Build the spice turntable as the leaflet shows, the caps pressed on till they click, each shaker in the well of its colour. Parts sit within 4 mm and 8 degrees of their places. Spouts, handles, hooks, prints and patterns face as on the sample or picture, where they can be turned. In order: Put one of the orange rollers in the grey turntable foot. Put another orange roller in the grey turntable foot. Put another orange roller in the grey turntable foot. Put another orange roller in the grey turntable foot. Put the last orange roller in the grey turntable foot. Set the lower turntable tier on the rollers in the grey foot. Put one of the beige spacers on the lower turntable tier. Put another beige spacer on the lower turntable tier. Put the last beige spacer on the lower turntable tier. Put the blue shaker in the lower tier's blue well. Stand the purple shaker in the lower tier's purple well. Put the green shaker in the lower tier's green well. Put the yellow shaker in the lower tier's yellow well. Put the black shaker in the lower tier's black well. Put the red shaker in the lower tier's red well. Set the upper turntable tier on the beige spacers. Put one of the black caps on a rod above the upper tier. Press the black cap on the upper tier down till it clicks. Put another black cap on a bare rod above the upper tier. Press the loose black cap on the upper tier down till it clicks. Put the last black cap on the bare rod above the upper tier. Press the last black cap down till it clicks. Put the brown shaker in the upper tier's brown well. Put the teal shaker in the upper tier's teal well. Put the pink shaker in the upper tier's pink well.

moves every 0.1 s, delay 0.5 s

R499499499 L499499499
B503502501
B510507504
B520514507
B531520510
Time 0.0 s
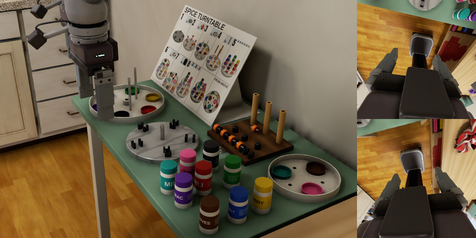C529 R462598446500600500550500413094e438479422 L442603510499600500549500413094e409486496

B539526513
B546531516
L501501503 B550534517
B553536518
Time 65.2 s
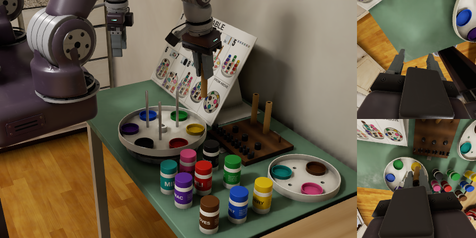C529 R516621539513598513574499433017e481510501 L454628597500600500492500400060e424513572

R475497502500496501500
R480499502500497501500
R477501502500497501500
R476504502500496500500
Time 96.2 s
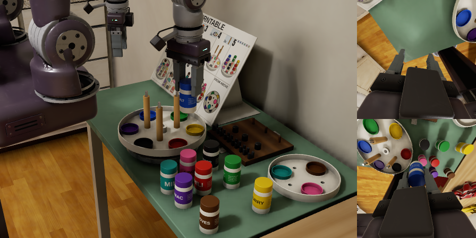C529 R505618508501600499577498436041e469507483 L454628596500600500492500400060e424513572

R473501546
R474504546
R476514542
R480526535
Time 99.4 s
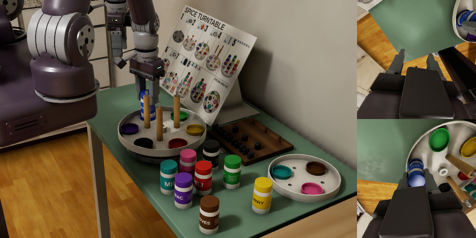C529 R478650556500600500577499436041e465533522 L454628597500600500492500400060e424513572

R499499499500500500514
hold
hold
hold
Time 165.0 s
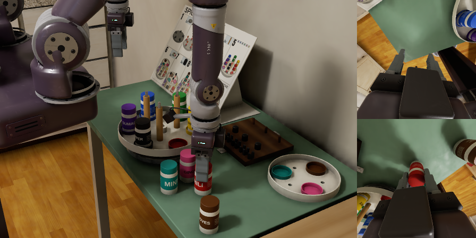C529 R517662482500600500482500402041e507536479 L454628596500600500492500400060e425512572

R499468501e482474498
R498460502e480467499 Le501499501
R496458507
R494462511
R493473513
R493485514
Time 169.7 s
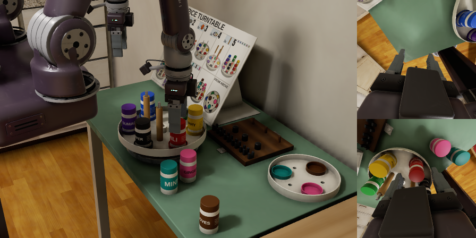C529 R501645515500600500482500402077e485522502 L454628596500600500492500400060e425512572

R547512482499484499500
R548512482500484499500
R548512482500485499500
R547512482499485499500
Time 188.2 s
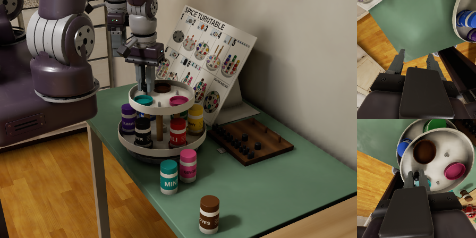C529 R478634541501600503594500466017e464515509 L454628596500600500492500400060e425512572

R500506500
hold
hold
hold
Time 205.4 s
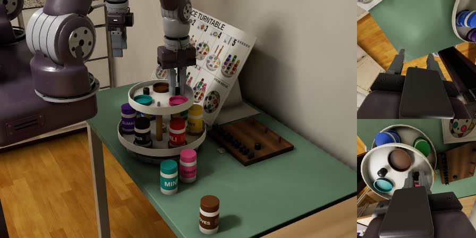C529 R500636542501600500594499533016e477521511 L454629597500600500492500400060e425512572

R499499500500500500508
hold
hold
R500499499
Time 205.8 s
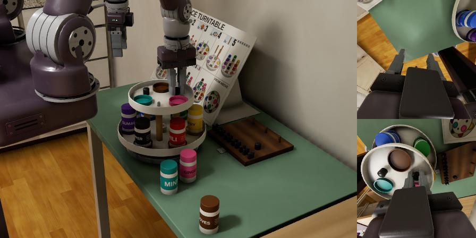C529 R500636542501600500594499533016e477521511 L454628596500600500492500400060e425512572

R500494499
R500489499
R500488499
R500490499
R500493499
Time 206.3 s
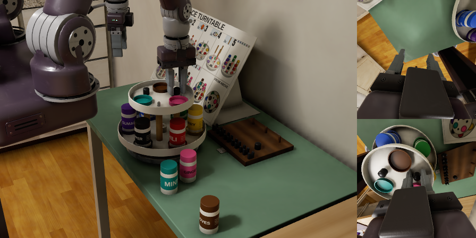C529 R499636543501600500594499533024e477521512 L454628597500600500492500400060e425512572

R499497499
hold
R499500499500500500476
hold
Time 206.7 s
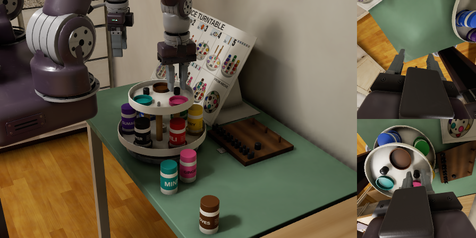C529 R500633542501600500594499533024e476519510 L454628596500600500492500400060e425512572

hold
hold
hold
R499503499
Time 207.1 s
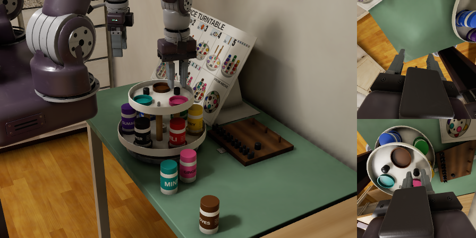C529 R500631542501600500594499533024e476518509 L454628596500600500492500400060e425512572

R499506499
R500507499
R500510499
hold
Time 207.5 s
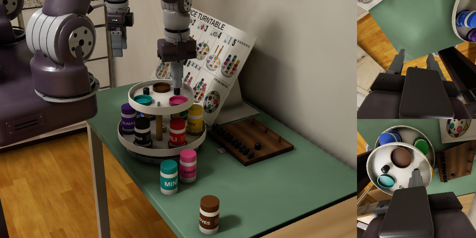C529 R500631542501600500594499533000e476518509 L454628596500600500492500400060e425512572

hold
R499501499
R500493499500500500531
R503487498500503500500
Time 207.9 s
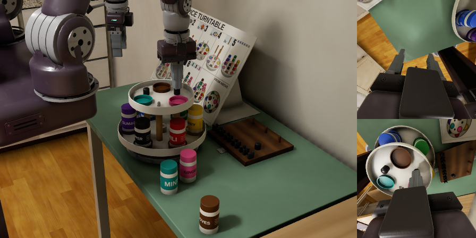C529 R500632542501600500594499533000e476518510 L454628596500600500492500400060e425512572

R506485496500506500500
R515490493500510500500
R524495492500513500500
R524499493500512500500
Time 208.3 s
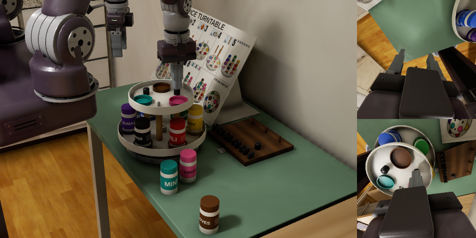C529 R500632542501600500594499533000e476518510 L454629597500600500492500400060e425513572

R519501493500510500500
R521504492500511500500
R525508491500514500500
R529512490500517499500
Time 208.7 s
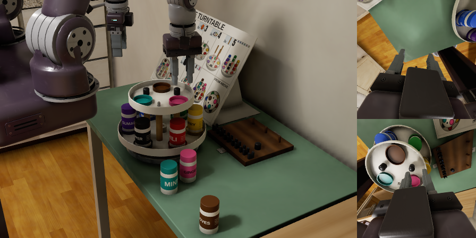C529 R505627541501600500597499523031e476516507 L454628596500600500492500400060e425512572

R532516489500518499500
R532518489500519499500
R531519490500519499500
R530520490500519499500
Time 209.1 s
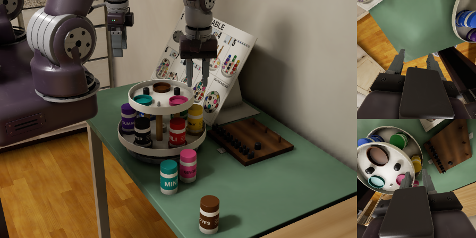C529 R515629538500600500600500505031e482518506 L454628596500600500492500400060e425512572

R529521490500519499500
R530522490500519499500
R529522490500518499500
R528522490500519499500
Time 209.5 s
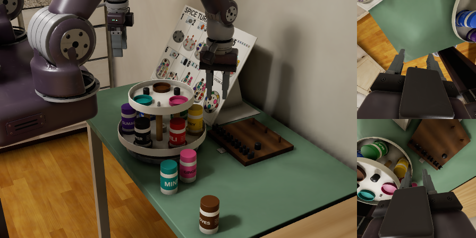C529 R529636534500600500597500478031e492526505 L454628596500600500492500400060e425512572

R528522491500519499500
R526523492500518499500
R522522493500516498500
R514517495500511499500
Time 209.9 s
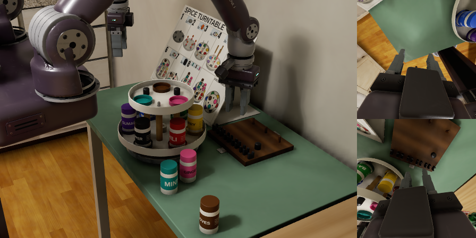C529 R542645530500600499587500451031e501536504 L454628596500600500492500400060e425512572

R507511498501507499500
R502506499
R499503499
hold
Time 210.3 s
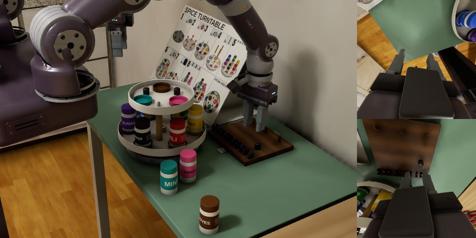C529 R554656526500600499571500429031e509549502 L454628596500600500492500400060e425512572

hold
hold
R499499500
hold
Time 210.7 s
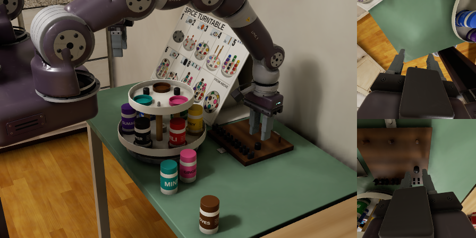C529 R557660525500600500564500423031e512555501 L454628596500600500492500400060e425512572

hold
R498498500
hold
R499499500
hold
R499500500
R499506499
R498511499500499500500
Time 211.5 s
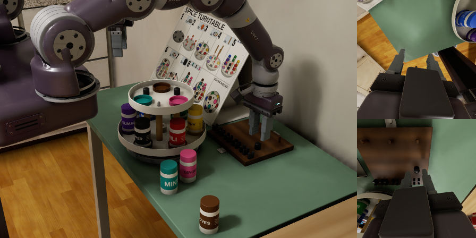C529 R557660525501600500564499423031e512556501 L454628596500600500492500400060e425512572

R498513499
R499512499
R499511499
R500509500
R499505500
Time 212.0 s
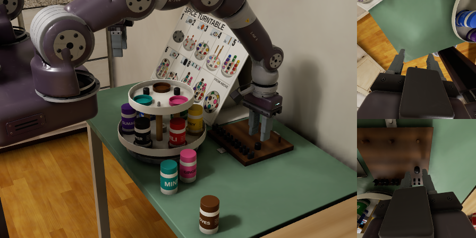C529 R557662525500600500564499423031e512557502 L454628596500600500492500400060e425512572

hold
hold
R499499499500500500469
hold
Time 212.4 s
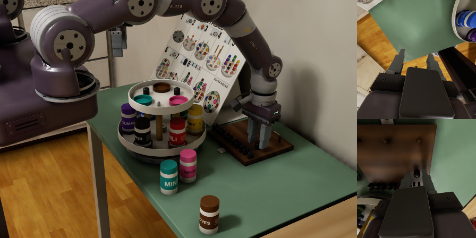C529 R556667525500600500565500424031e513561502 L454628596500600500492500400060e425512572

hold
hold
hold
hold
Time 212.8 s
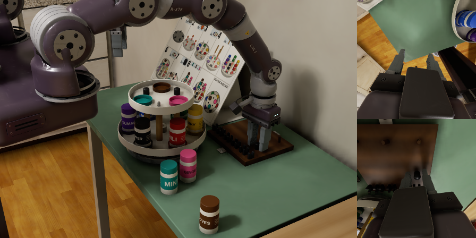C529 R556669525500600500565499424031e513563502 L454628596500600500492500400060e425512572

R499491500
R499483500
R498481500500501500500
R495482499500503500500
R487477500500507500500
R478471500500511500500
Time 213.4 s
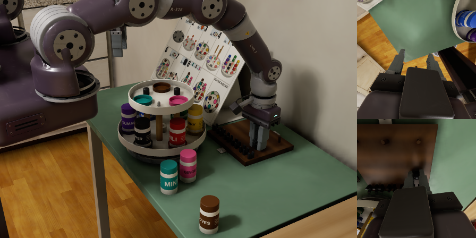C529 R557669525500600500565500424017e513563502 L454628596500600500492500400060e425512572

R470466500500513501500
R464463500499515501500
R461463500499516501500
R459465500500516501500
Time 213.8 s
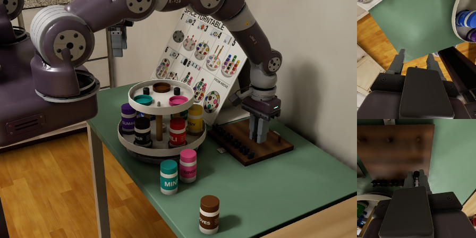C529 R556662525501600500563499423017e512556502 L454628596500600500492500400060e425512572

R457467499500516501500
R455469499500516501500
R453473500500517501500
R453478500500516501500
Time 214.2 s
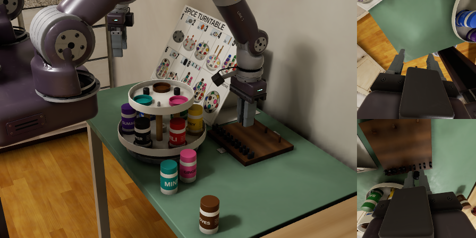C529 R544648525501600500548499412017e504539501 L454628596500600500492500400060e425512572

R457485500500514501500
R463491500500511501500
R473496500500508501500
R479498500500506501500
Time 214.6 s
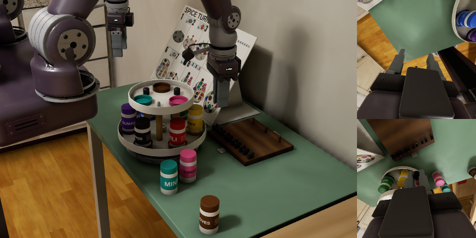C529 R526634525502600500526500403017e491522500 L454628596500600500492500400060e425512572

R476499500500507501500
R470500500500509500500
R467502500500510500500
R468504500500510500500
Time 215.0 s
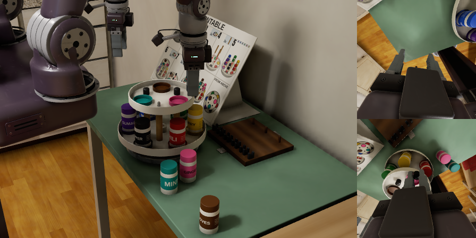C529 R508628525501600500505500400017e479513498 L454628596500600500492500400060e425512572

R477506500501507501500
R488506499501504501500
R496505499
R499503499
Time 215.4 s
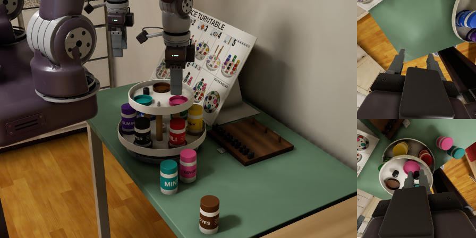C529 R498628525501600500494500400017e473511498 L455628596500600500492500400060e425512572

hold
hold
hold
R500500499
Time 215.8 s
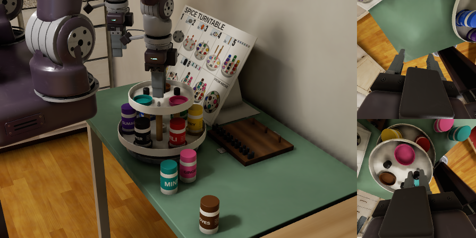C529 R488630525501600500483500401017e469511500 L454628596500600500492500400060e425512572

R500502498
R500503497
R500504497
R499505498
R499505499
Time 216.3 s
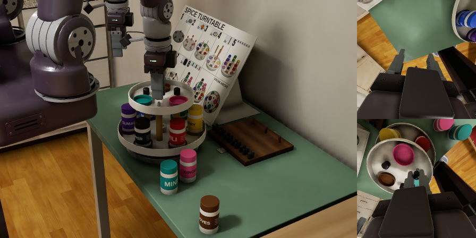C529 R488631525500600500483500402017e470511500 L454628596500600500492500400060e425512572

R499505500
R499505500
R499505499
R500505499
